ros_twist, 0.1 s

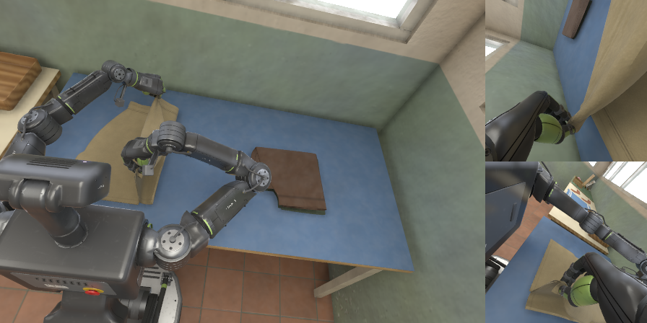R 276 -68 197, 0 0 -100, 20 98 0, 0, tips 15 41 124, 19 57 125, 6 55 126, -13 50 121, -28 52 109. L 697 -23 109, 52 -5 -85, -4 100 -8, 0, tips 17 -38 125, 22 -54 127, 3 -50 127, -12 -47 122, -28 -49 109. Base. Camera -197 -277 983, 58 -11 -81, 6 -98 18

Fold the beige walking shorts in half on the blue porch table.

right_twist: {linear: {x: -0.003, y: 0.151, z: -0.026}, angular: {x: 0.00, y: 0.02, z: 0.09}}
right_gripper: {position: 0.000}
right_thumb: {thumb_x: 0.000, thumb_y: 0.000, thumb_z: 0.000}
right_index: {index_x: 0.000, index_y: 0.000, index_z: 0.000}
right_middle: {middle_x: 0.000, middle_y: 0.000, middle_z: 0.000}
right_ring: {ring_x: 0.000, ring_y: 0.000, ring_z: 0.000}
right_little: {little_x: 0.000, little_y: 0.000, little_z: 0.000}
left_twist: {linear: {x: 0.008, y: 0.036, z: -0.011}, angular: {x: 0.00, y: 0.00, z: 0.00}}
left_gripper: {position: 0.000}
left_thumb: {thumb_x: 0.000, thumb_y: 0.000, thumb_z: 0.000}
left_index: {index_x: 0.000, index_y: 0.000, index_z: 0.000}
left_middle: {middle_x: 0.000, middle_y: 0.000, middle_z: 0.000}
left_ring: {ring_x: 0.000, ring_y: 0.000, ring_z: 0.000}
left_little: {little_x: 0.000, little_y: 0.000, little_z: 0.000}
cmd_vel: {linear: {x: 0.000, y: 0.000}, angular: {z: 0.00}}
